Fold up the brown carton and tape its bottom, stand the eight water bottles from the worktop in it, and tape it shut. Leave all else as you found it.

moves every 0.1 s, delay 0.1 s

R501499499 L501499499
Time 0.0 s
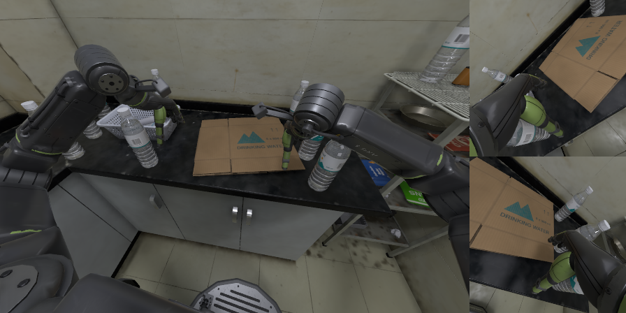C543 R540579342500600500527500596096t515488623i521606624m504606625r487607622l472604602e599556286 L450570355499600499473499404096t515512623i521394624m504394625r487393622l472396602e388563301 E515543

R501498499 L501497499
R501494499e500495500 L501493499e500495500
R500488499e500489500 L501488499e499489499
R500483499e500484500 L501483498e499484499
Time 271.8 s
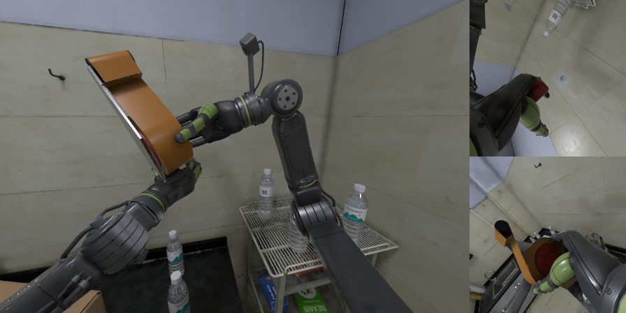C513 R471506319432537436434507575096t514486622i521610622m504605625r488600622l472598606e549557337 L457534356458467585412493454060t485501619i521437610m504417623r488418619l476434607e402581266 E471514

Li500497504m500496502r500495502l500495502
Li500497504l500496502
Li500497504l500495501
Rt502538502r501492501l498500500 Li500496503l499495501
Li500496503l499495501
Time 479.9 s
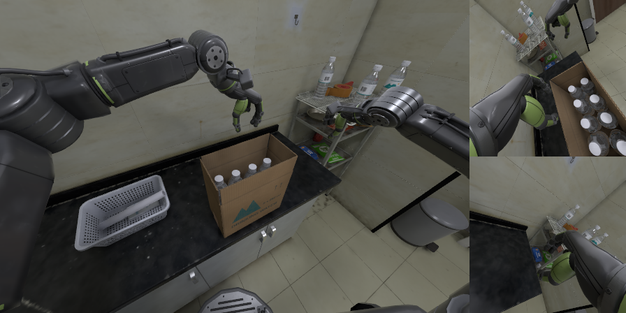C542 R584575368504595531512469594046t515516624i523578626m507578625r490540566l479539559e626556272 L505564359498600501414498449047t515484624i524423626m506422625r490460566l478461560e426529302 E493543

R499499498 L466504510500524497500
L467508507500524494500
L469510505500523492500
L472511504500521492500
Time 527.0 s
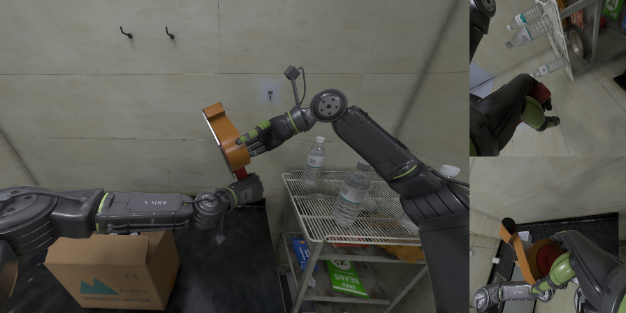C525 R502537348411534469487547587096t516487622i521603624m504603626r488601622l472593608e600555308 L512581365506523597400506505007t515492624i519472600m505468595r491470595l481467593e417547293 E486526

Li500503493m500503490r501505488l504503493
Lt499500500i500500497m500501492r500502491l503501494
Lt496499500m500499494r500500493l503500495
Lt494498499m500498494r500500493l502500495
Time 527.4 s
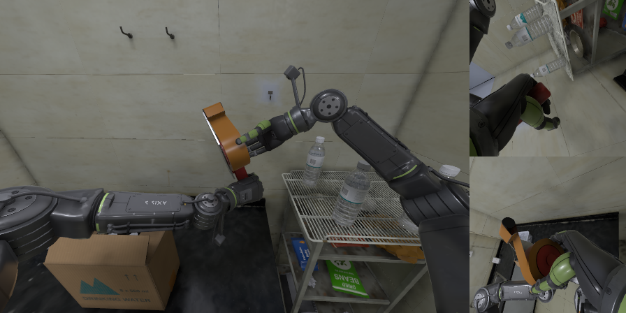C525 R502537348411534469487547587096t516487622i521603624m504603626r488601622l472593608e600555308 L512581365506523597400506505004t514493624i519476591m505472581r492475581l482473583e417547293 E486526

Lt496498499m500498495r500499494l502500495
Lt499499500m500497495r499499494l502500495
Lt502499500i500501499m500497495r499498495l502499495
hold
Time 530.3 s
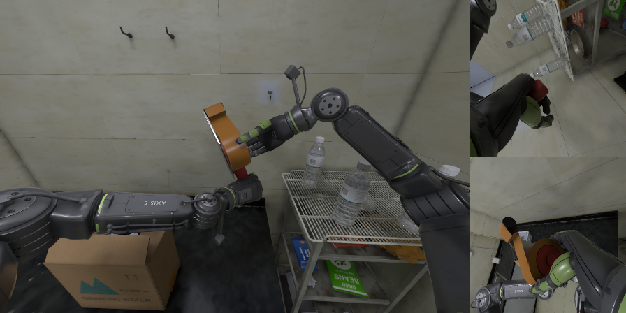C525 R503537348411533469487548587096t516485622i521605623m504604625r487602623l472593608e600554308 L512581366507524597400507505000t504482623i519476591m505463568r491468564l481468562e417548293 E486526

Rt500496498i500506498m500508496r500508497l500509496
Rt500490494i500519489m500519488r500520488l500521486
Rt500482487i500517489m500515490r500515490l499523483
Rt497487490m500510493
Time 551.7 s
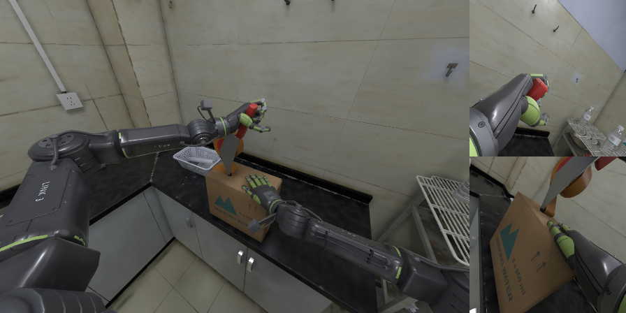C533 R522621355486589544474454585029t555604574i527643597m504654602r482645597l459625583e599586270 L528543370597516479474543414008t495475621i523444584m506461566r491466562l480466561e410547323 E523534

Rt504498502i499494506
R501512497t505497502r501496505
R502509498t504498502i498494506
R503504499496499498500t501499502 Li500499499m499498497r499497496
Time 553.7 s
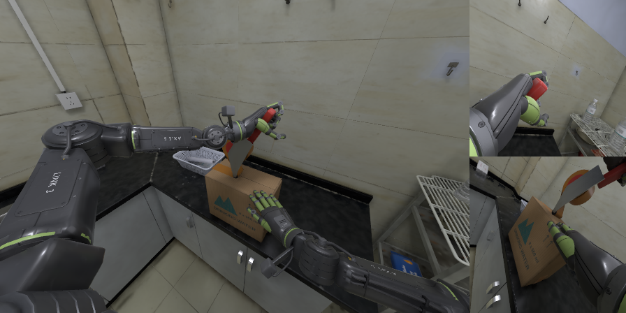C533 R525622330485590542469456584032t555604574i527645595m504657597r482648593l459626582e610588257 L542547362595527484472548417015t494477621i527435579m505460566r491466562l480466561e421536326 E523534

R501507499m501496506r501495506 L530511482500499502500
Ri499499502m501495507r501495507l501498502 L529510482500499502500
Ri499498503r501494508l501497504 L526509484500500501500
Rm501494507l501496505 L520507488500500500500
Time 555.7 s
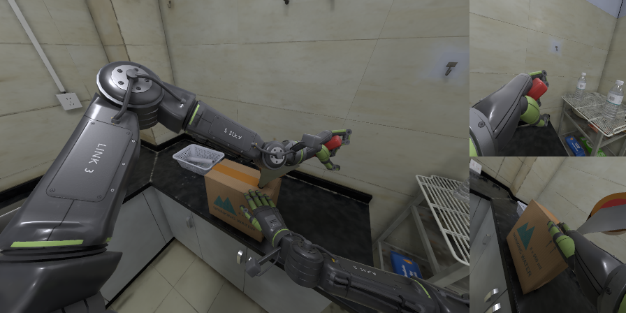C533 R519621332486588545473453584029t555604574i526644596m502652603r481644598l460621586e603592262 L577561337584551485456550426015t494477621i527435579m505460566r490466562l480466561e461513321 E523534

Ri501501500m506492508 L518509487500500501500e526500494
R494509498r505495506 L514506489500500500500e522502496
Rm506493508 L510505492499499500500e517503497
Ri500501499r505494507 L508503494499499499500e514503498
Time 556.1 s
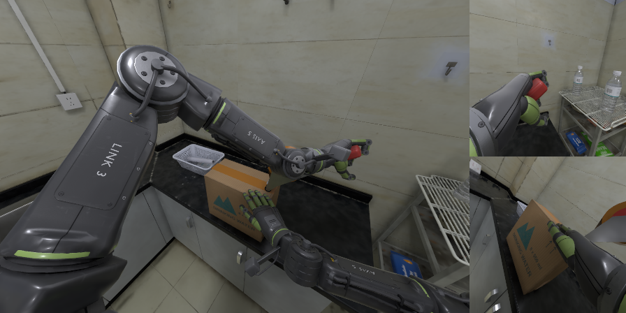C533 R518621332486588545474453584030t555604574i527644597m503653602r482644598l461622586e602592262 L584564332581557486453550428014t494476621i527435579m505460566r490466562l480466561e470511317 E523534

Ri500501498m506493508r504494506 L506501495499500500500e511501497
Rm505493507 L504498496500500501500e510498495
Rl501498502 L505497497501500502500e511496492
Ri500501498 L506497496503500504500
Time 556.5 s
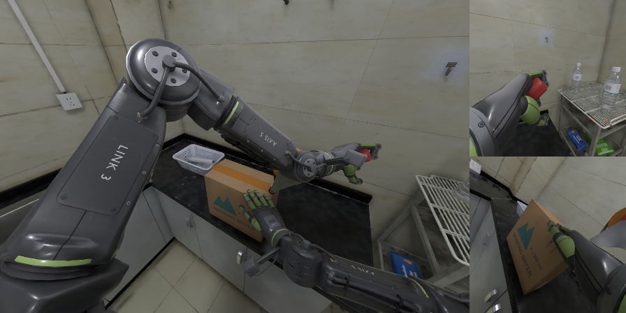C533 R518621332486588545474453584029t555604574i527643598m505653602r483644598l460622586e602592262 L588565330580559487451549428013t495475621i527434579m505460565r490466562l480466561e475509314 E523534

Ri500501498 L509501493503499504500i500499499m500499498r500496497e515497490
Rm504492508r503494506l501499502 L512506491503499505500t500494500i501498499m500498498e518502493
L512512491503500506500i501498498m500497497e520504493
L510516492504500506500t500496500i501498498m500497495r499498494e522503490
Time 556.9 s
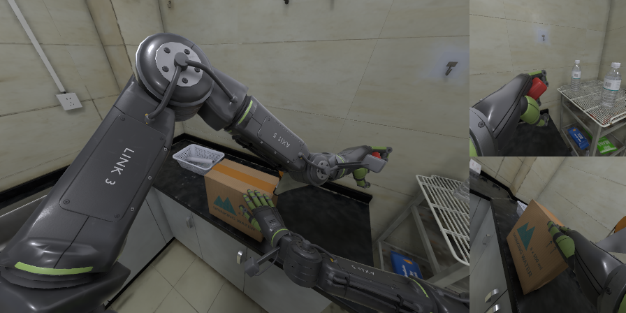C533 R518621332486588545474453584029t555604574i526641600m505654602r483645597l460622586e602592262 L593567327577563489450549429014t495475621i528433578m505459566r491464563l480466562e481509311 E523534

L506519495504500506500m500498493r498498493e521504490
Rm504492508r503494507l501499501 L503519497504500505500i501498498m500499492r498499491e518504492
L500514498503500505500e514504495
L498509499e510502495
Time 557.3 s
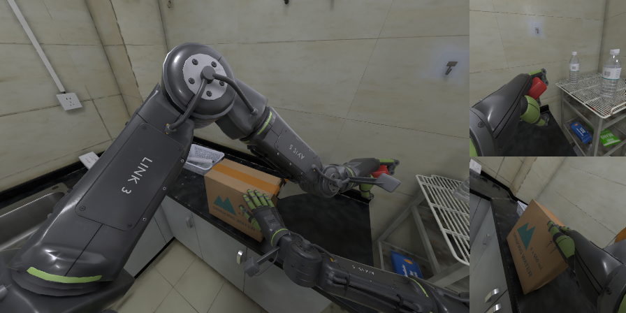C533 R518621332486588545474453584029t555604574i526641600m505654602r483645597l461623585e602592262 L596576325573568491447549431016t495476621i529431577m505459565r490465563l480466561e487512309 E523534

L498504500502500503500i500499499m500500498r500497495e507500495
Li500498498m500500497r501497495e505499496
Rl500499502 Lt501494500i501498498m500500496r501497494
Rr502494506 L497497500501500503500i501498498m500499494r500498493
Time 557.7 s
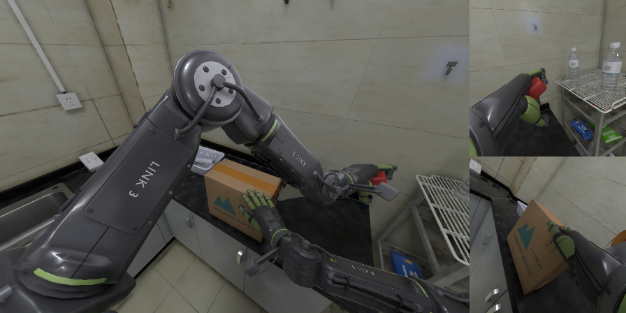C533 R518621332486588545474453584029t555604574i526641600m505654602r483645597l461623585e602592262 L596578325572569492446549432017t495476622i529429575m505460566r491465563l480466561e488512309 E523534

Rl500499501 Lm500499493r499498492
Rm504492508l501496504 Li500499499m500499492r499499491
Rl500499501
Rr503494506
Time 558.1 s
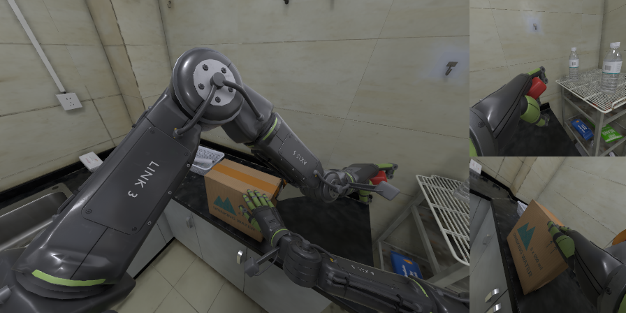C533 R518621332486588545473453584028t555604574i526641600m505653602r482644598l461622587e602592262 L596578325572569492446549432018t495476622i530427575m505460565r491465562l480466561e488512309 E523534

Rm503492508l500500499 L497499500m500500499r499497496
Rr503495506 L496499501i501499499m500499498
Rl500500499 L496499502t501493500r499497495
Rl500500498 Li501498499m500499495r499498493
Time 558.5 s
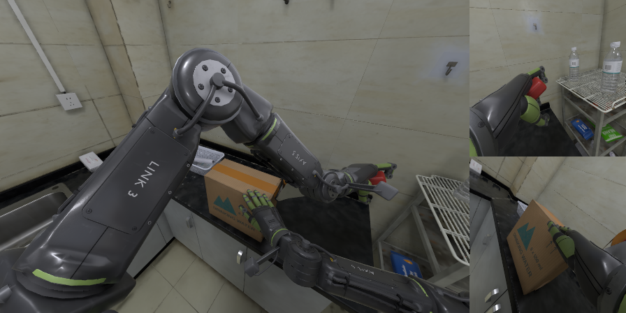C533 R518621332486588545473453584028t555604574i526641600m504653602r482645598l460622586e602592262 L596579326572569492446549432019t496476622i531426575m505460566r490465563l480466562e488512309 E523534

Rr503495505l500500498 Lm500498493r499499492
Rm504493508r503496505l500500497 Lm500498492r499499491
Rl500501496
Rm504492508r503494506l500500498 L496498500
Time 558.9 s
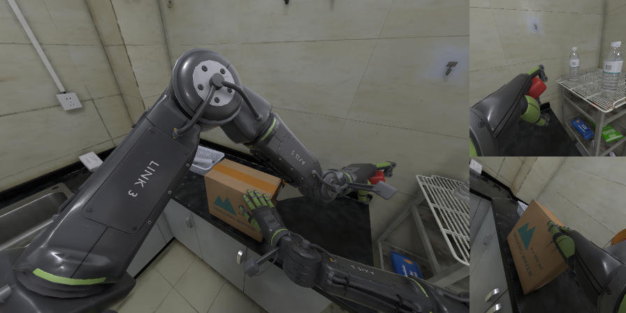C533 R518621331486588545473453584029t555604574i526641600m504654601r483646597l460623584e602592262 L596579326572569492446549432019t496476622i531424575m505459565r490465562l480466561e488512309 E523534

Rr503491509l500500498 L494499500502500503500m500500499r500497496
Rr503492508l500500501 L492499500503501503500i500499499m500500498
Rm504491509r502495506l500500502 L490500499503502504500m500500497r500497495
Rr502494506l500499503 L488501501i501498499m500500495r499498493
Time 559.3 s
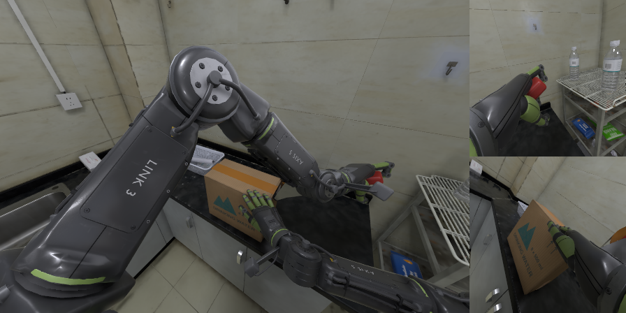C533 R518621331486588545473453584029t555604574i526641600m504654601r483646597l460623583e602592262 L594579326571570492444549433019t496476622i532423575m505460566r491464564l480466562e487511309 E523534

Rr502494506l500499502 L487500504503501503500m501500493r499499491
Rr502495505 L487500506i501499498m501499491r498499490
Rr502493506 L487501507
Rm504490510r502493507 L488503507
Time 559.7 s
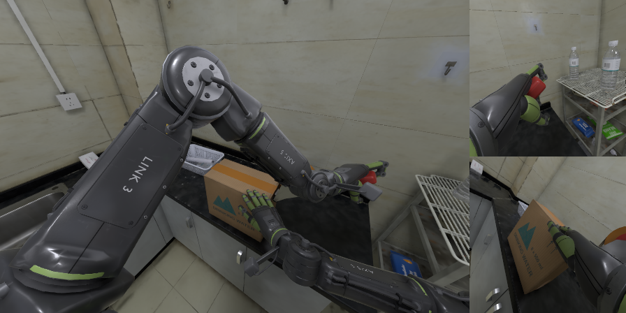C533 R518621332486589544473454584029t555604574i526641600m504654601r483646596l460623584e601591263 L590580327572569492445550433020t497475622i533421574m506460565r490465564l480466564e483512312 E523534

L489506506503500506500i500500499m499499498r500498494
Rr502495506l500499502 L491509504i500499498m498499497r500499492
Rr502494507 L493511503505501507500m497498496r499499490
Rm504490510r502493508l500499501 L494511502i500499499m498498494r498500490
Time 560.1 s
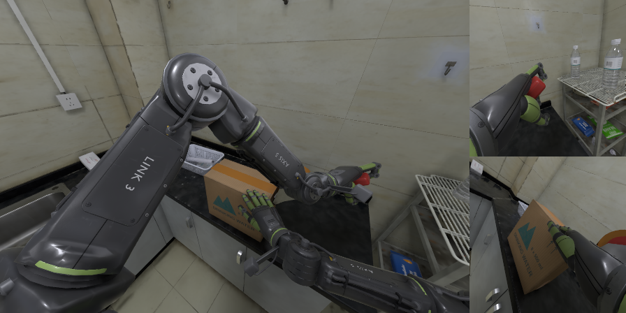C533 R518621332486589544473454584029t555604574i526641600m504654601r483645596l460624585e601591263 L589583327572569492445549433020t497475622i533420574m505460567r491465565l481466565e483514313 E523534

Rm504490511l501497503 L494510502t499496499m498498492
Rl501496505 L494508503i501499499m500499491r498500490
Rm504490510r501493507l500499500 L494506503
Rm504491509l500500499
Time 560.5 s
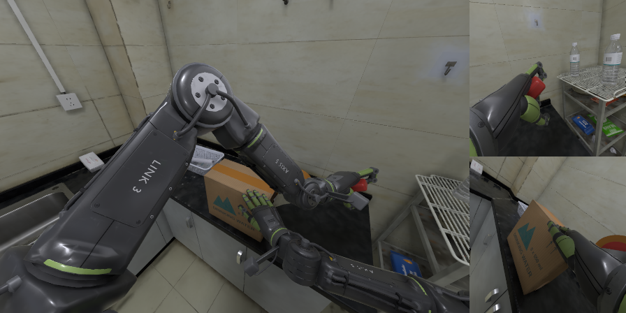C533 R518621332486588545473453584028t555604574i526641600m504653603r483644598l460622587e601591263 L589587327572569491445549433021t496475622i534419574m505460566r490465565l480466565e485516314 E523534

Rl500500499 L494501504m502499497r500498493
Rm504491509l500500498 Li500499498m502498496r500499491
Rr501494506l500500498 Lm502498495r500500490
Rr501495506l500500498 L494499503i500499498m501498493
Rm504491508l500500497 L493497504i500499498m500498492r499500490
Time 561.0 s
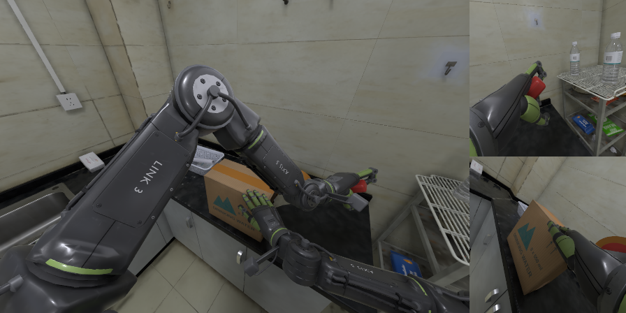C533 R518621332486588545473453584028t555604574i526641600m504653603r482644598l460622587e601591263 L589587327572569492445549433021t497475622i535417573m506460566r491465565l481466565e485517314 E523534

L491493505503501504500m499499491r498500489
Rr502495505l500500497 L488488507501501501500
Rr502495505l500500499 L485484508500500499500
Rm504490510 L482481510499500497500
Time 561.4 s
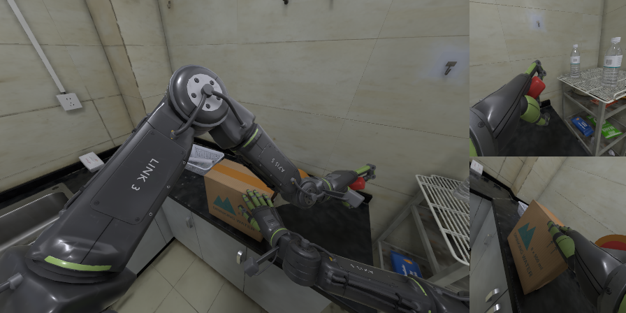C533 R517621332486588544473453584029t555604574i526641600m504654601r482646597l460623583e601592263 L588584328575565489447550431022t497475622i535416573m506460566r491465565l480466565e480517318 E523534

Rr502493507l500499503 L481479511498501496500
L481479511498501496500
Rm505489511l500500502 L480480511498501496500
Rl500501500 L480481511498501497500
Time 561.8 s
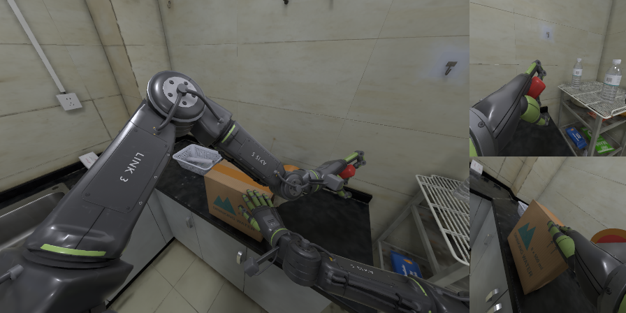C533 R518621332486588544473453584029t555604574i526641600m504654601r482645597l460623585e602592262 L582575331584552485455551427022t497475622i535416573m505460566r490466564l480466564e468521324 E523534

Rm505489511l500500501 L479483512498500497500
Rr501493507 L481488511498500498500
Rl500500499 L484494510500501500500
Rr501493508l500499500 L488498508501501502500
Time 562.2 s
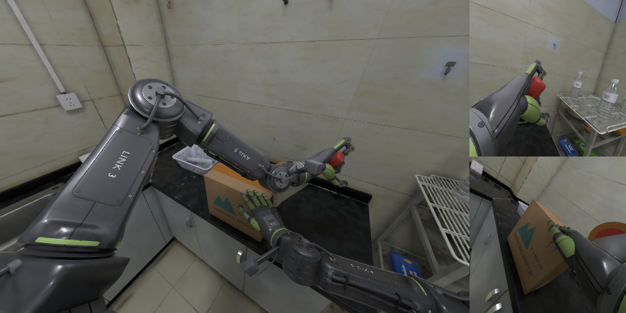C533 R518621332486589544473454584029t555604574i526642600m504654601r483645597l460624585e601591263 L577567334589541482461551423022t497475622i535416573m506460566r490466564l480466564e460524327 E523534

Rm504489512
L492503505
R496509498495499499500
Rm504490510
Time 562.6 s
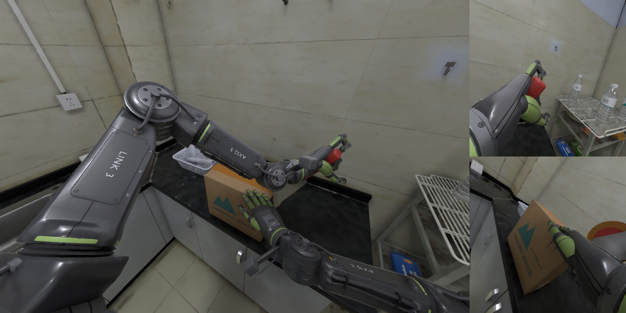C533 R518621332486588545473453584029t555604574i526642599m504653602r482645598l460622586e601591263 L577567335590539481462550423022t497475622i535416573m506460566r490466564l480466564e459524328 E523534

L495503503504501506500
L501503501
Rl500501498 L509501497505501507500
Rl500501498 L517498491506501508500
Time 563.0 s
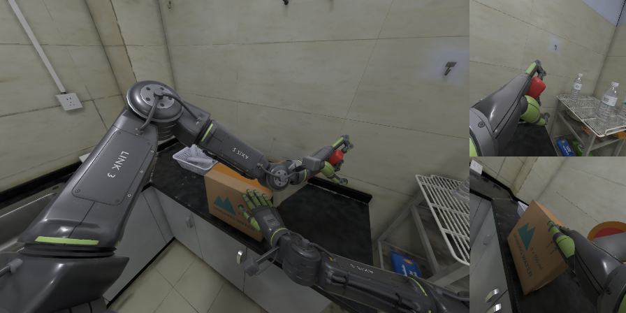C533 R518621332486588545473453584029t555604574i526642599m504653602r482645598l460622586e602592262 L580568334589542481460550423023t497475622i535416573m505460565r490466563l480466563e463523326 E523534

Rm505490509l500501497 L522491488507501509500
Rr502494506l500501496 L523485486506501509500i500500499m500499499r500496496
Rl500502495 L520477487505500508500m501498499r501496497
Rm505490510 L514470490504500507500m501497498
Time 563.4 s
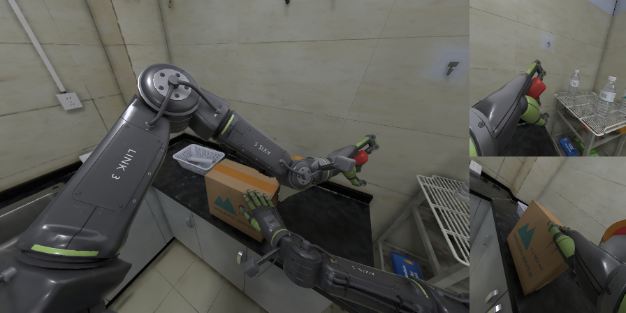C533 R518621331486588545474453584029t555604574i526642599m504653602r482645597l460623583e602592262 L590563328585550483456551426022t496475622i535415573m505460566r491464563l480466562e473514318 E523534

Rl500499502 L510463492502500505500m501497496r501497494
L507460491499500504500m501497495r500498492
L505457489494500502500m501498493r499499491
L503457487489500499500
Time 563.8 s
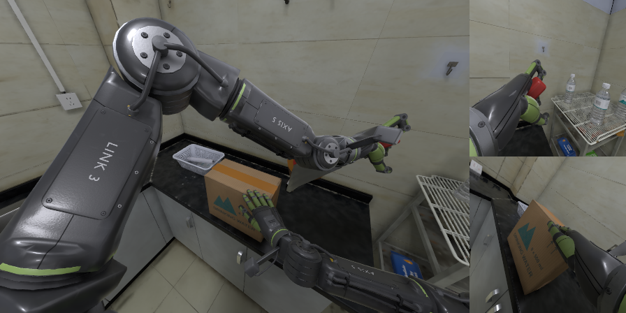C533 R518621331486588545473453584029t555604574i526642599m504654601r482645597l460623584e602592262 L594546324583552481454547424022t496474622i536415573m506459565r491464563l480466562e474503308 E523534

Rm505489511 L502456485483500497500
L500457484479500496500m499500498r499497495
Rl501499502 L499459484478500495500
Rm504488511r502493507 L499463485477499495500m498500497r499498494
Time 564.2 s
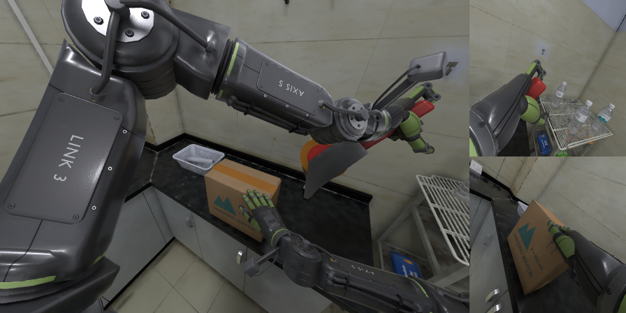C533 R518621331486588545473453584029t555604574i526642599m504654602r482645597l460623585e602592262 L596528317587537467457526413022t496475622i536415573m505460566r490464563l479466562e471497303 E523534

R497507498 L499467487476499495500m499499495r500498492
R497505498l500499501 L499472488477500495500t501494500m500499494r500499491
R497500498 L499475490477499495500m501498493r501499490
R497494497e502486507 L499477490476499495500
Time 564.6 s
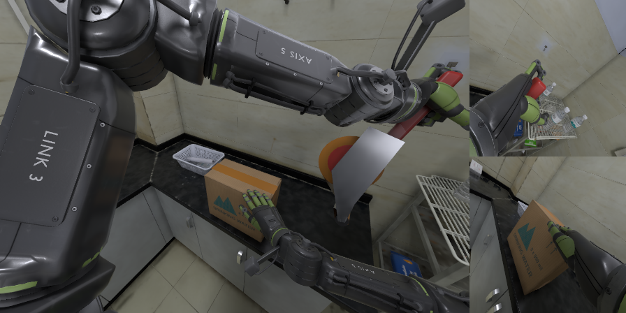C533 R518620331486589544473454585028t555604574i526642599m505652603r483643599l460622586e603591262 L596515312590514459459497409022t495475622i536415573m505460565r490465562l479466561e469495301 E523534

R502489494r501494506l500501499 L498479490476499495500
R509487491m503493506r501497503 L498481492476499496500m501499499r499497496
R523489487m501496504r499502498 L498482493476499496500m501499498e498504505
R537491482m499501499r499506494 L498484494476499496500m501498497e498506508
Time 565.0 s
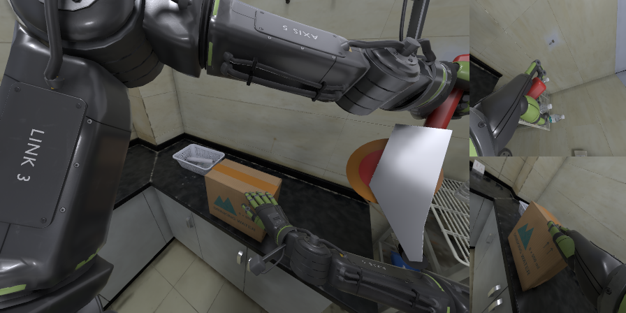C533 R523616328486590541472457586024t555604574i526642599m508643611r484639603l460623585e608585260 L596505308591490460459468415022t496475622i536415573m506460566r490465563l479466562e468495302 E523534

R547493479499500500500m497508493 L498488496476499496500m501498496e499502504
R550493477499501501500m496508492r499503496 L498489496476499495500m501498494r499498493e500500501
R552489477498502503500m497507494 L498492497475498495500m500498493r500498492e500502503
R554483478496503506500m499503497 L496493499475498496500e500504504
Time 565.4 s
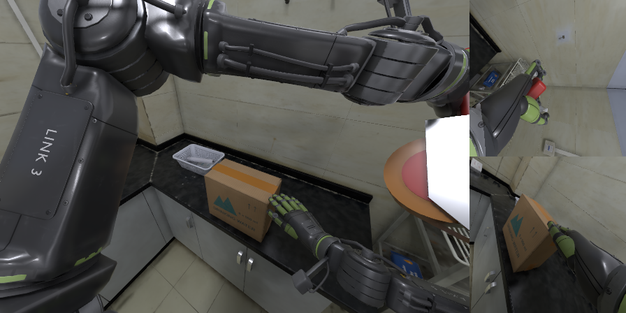C533 R544612318485591540474458587028t555604574i526642599m505652603r482644598l460623585e623577238 L596500308590468469456443430022t496474622i536415573m506460565r490465562l479466561e467498306 E523534

R555475480494504509500r500501500 L495495500475499496500e500506507
R555469482492506511500m500500499 L495498502474499495500m500500498r500497495e500509509
R552465485492507512500 L495500503475498495500m500499498e501511511
R548464487492507513500 L495502503477498496500m500498497r500498494e502512511
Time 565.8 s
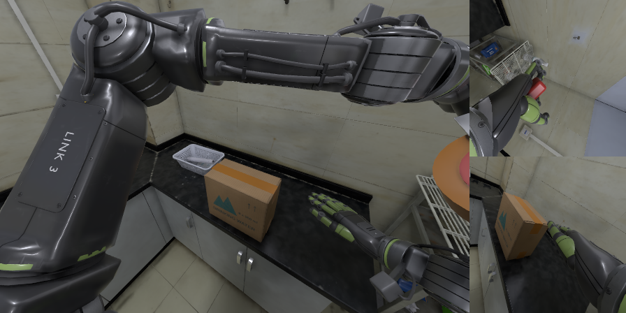C533 R568600310474591533487463592029t555604574i526642599m505653602r482645597l460623585e630561212 L594499310587452486452426453022t496475622i536415573m505460566r490464563l479466561e467503312 E523534

R545462488491508515500 L495503503477499496500m500498495r500498492e502514512
R543461488490508516500 L495505504476499496500m500498494r500499491e503517513
R541458489489508517500 L495508505475498496500m500498493r500499491e504519514
R537455491489509518500 L495510505474498496500e505522515
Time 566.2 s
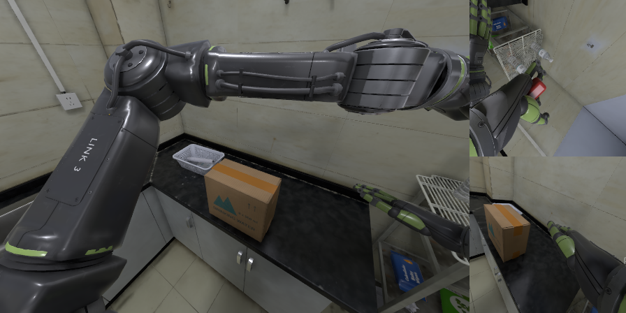C533 R587583305456586525506475597029t555604574i526642599m505653602r482645598l460623585e629555198 L593501313583444506447418479022t496474622i536415573m505460565r490465562l479466561e467512318 E523534

R533452493489509519500 L494513506474498495500e505525515
R528453495488509520500 L494515508474497495500e505527514
R523453498488510520500 L493517508474497495500e505529514
R517453501488510519500 L493520508474498495500m500499498r500497496e505531513
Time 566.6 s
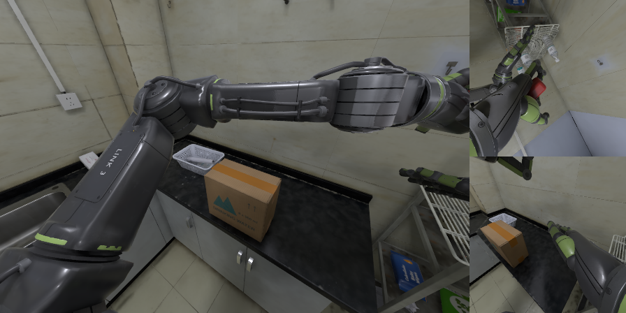C533 R600563302436574519525496597029t555604574i526642599m505653602r482645598l460623585e629553198 L591508317577444529440420507022t496474622i536415573m505460565r490465562l479466561e469525325 E523534

R512453504488509519500 L493523509473498494500e505534512
R505455507489509519500 L493525509474497494500m501499497e505536510
R499455510489510519500 L493527509474497495500m501498495r499497494e505539509
R492458512489510518500 L493530509474497495500m501498494r499498493e505541507
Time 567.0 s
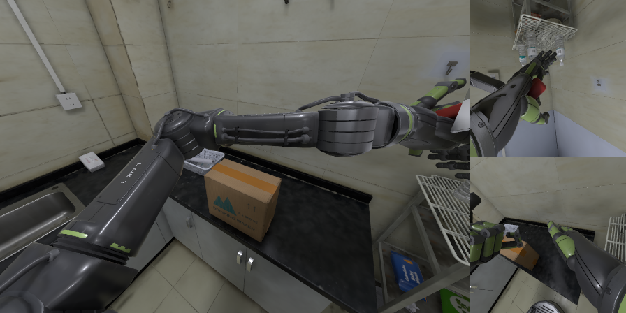C533 R603543305419555519536521591029t555604574i526643599m505653602r482645598l460623585e629547207 L588520322571452552432434531021t496474622i536415573m506460566r490464563l479466561e471541330 E523534

R487461514490509516500 L493533510474497494500m500498493r499498492e503542505
R484469513492507513500 L493537511474497494500e502545503
R484479510494505509500 L493539511475497494500e500548500
R487489506497502505500 L493542511475497494500m500500499r500497496e498550497
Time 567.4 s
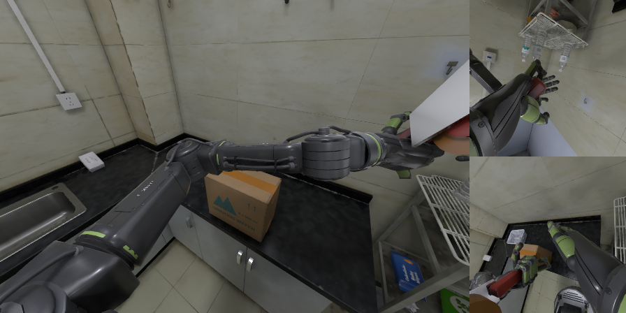C533 R597529311411541522539540583029t555604574i526643598m505653602r482645598l460623585e629541215 L586538328564468570425456549021t496473622i536415573m506460565r490465562l479466561e471562332 E523534

R489496503 L493545511476497494500m500499498r501497495e497551493
R489499501 L493551512477496494500m500499497r501497494e493553490
R487499501 L493552512478496494500m500499495r501498493e492552486
R486499502 L493551511479497495500m500498494r500498491e491548483
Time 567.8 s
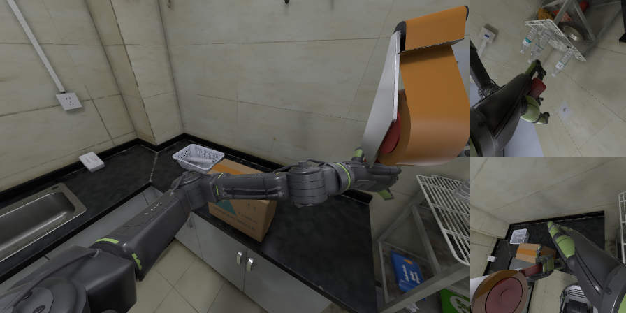C533 R593528312411539522538541583029t555604574i526643598m505653602r482645598l460623585e628540216 L583560334558486580419482555021t497473622i536415573m505460566r491464563l479466561e468585327 E523534

R484499503 L494545510482497496500m500498493r500499490e491540483
R479498504 L495532507487498497500e494527487
R479499504i500502498 L497519503492499499500e497515492
R487499502 L498506501496499500500e499504498
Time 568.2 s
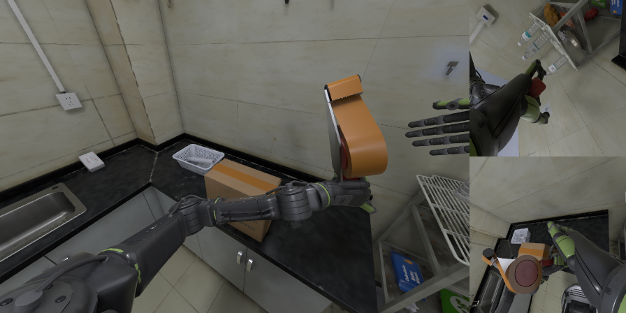C533 R586528314411540522538541583029t555604574i526643598m505653602r482645598l460623585e628539218 L581576337555499583417497555021t497473622i536415573m505460565r491465562l480466561e465599320 E523534

Ri500502497 L499500499m500500498r499496496e501498501
Ri500501499 Le501496502
Ri500499501 Lm500499497r498497496
Lm500498496r498497494
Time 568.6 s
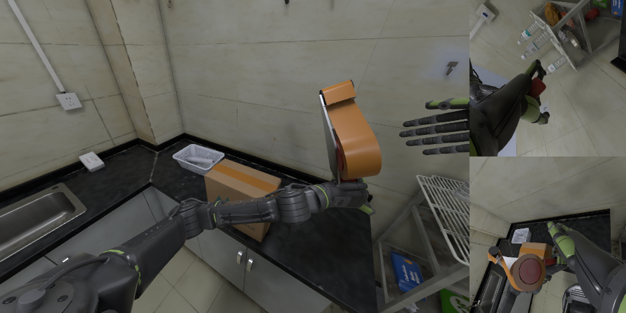C533 R585528314411540522538541583030t555604574i526644597m505653602r482645598l460623585e628539219 L581577337555499584416498555021t497474622i536415573m505460566r490464563l479466561e465600320 E523534

Ri500499501 Lm500498494r499498493
R496499500 Lt500495499r500498492
R495499500
hold
hold
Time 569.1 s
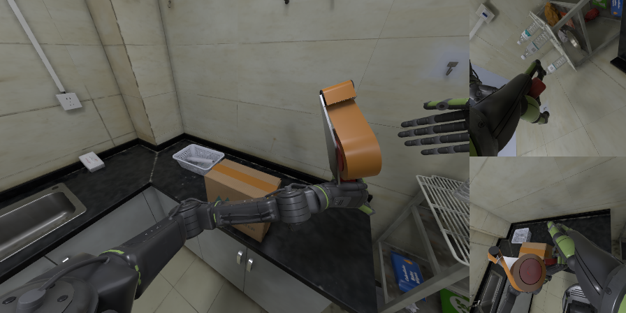C533 R584529315411540522538541583030t555604574i526644597m505653602r482645598l460623585e628539219 L581577337555499584416498554020t497472621i536415573m505460565r490464562l479466561e465600320 E523534

hold
B501498501
B507490505
B516477512
B524464518
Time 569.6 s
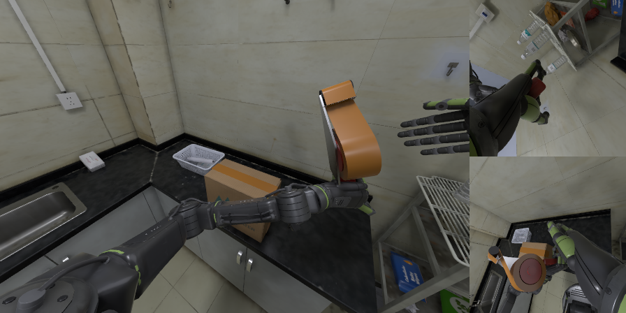C533 R585528315411540522539540583030t555604574i526644597m505653602r482645598l460623585e633539221 L582577337555499584416498555020t497473621i536415573m505460565r490464562l479466561e469600321 E523534

B529456521
B530454522
B529457521
B523466517
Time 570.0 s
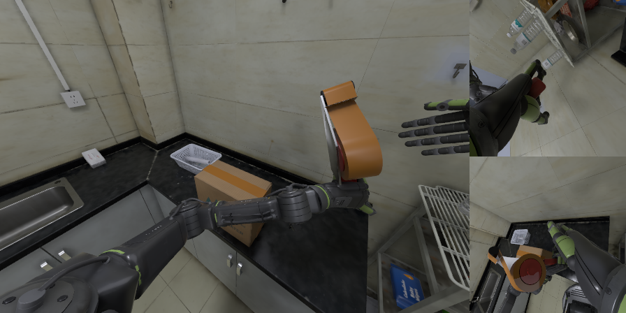C533 R585529315411539522538541583030t555604574i526644597m505653602r482645598l460623585e629539220 L581578338555500584416497555020t497473621i536415573m505460565r490464562l479466561e466600320 E523534

B515477511
B506491505
hold
hold
